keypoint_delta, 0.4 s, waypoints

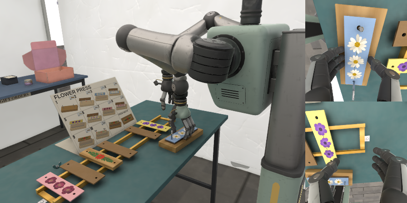R 77 438 1238, 2 100 2, 56 -3 83, 83, tips 0 -52 145, 23 50 146, 0 49 147, -23 50 146. L 121 506 1014, 2 100 -1, -75 2 66, 57, tips 0 38 145, 23 -37 147, 0 -37 147, -23 -37 147. Base. Camera 554, -1 32 95, 100 3 0

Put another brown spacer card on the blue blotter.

R500500500498500497503500504t500500500i500500500m500500500r500500500 L486440495474500509526499489t500514500i500487500m500487500r500487500 B500500500
